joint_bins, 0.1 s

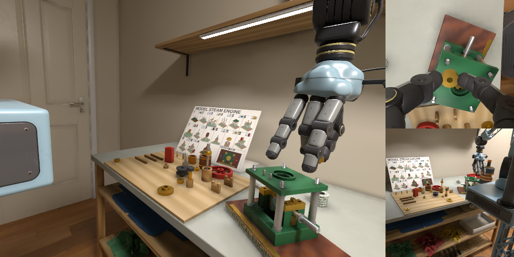R joints 62 35 43 112 -32 47 -167, 583 -289 1005, -2 2 -100, -97 25 3, 19, tips 0 -22 175, 30 95 176, 0 20 177, -30 108 171. Torso joints 547. Camera 132 -349 1096, 73 66 -15, 68 -74 5

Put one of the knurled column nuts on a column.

129 132 129 128 123 127 132 7 128 128 128 128 128 128 128 128 128 128 128 128 128
